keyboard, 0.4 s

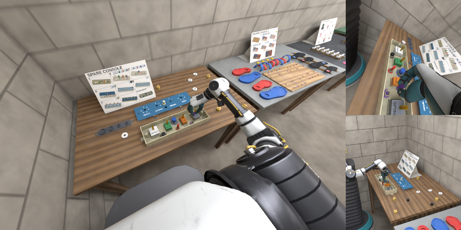R 135 566 455, 0 100 0, -100 0 -4, 7, tips 16 35 125, 24 56 126, 7 58 125, -10 42 58, -22 41 53. Base. Head -25 52. Camera 704, 0 79 61, 100 0 0

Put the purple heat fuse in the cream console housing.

> f9 w2 x7
